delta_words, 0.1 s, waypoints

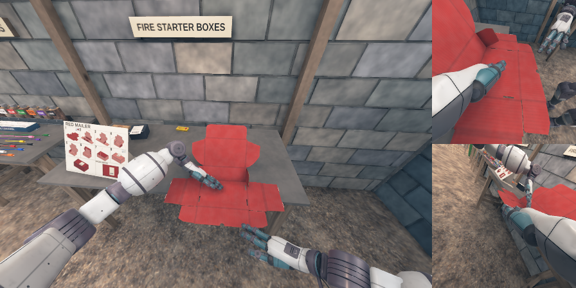R 200 679 163, -14 98 11, -74 -18 65, 35, tips 73 128 92, 38 177 119, 6 190 126. L -98 653 420, -8 83 -56, -93 -25 -25, 37, tips 72 -128 92, 38 -178 120, 21 -193 119. Base. Camera 1455, 0 62 79, 100 0 0

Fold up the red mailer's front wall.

R down 1 away 1 tipright 1 open 1t500500500i500500500m499500500 L left 1 down 8 near 7 tipnear 2 tipleft 4 close 2t502500500m477504507 B500500500
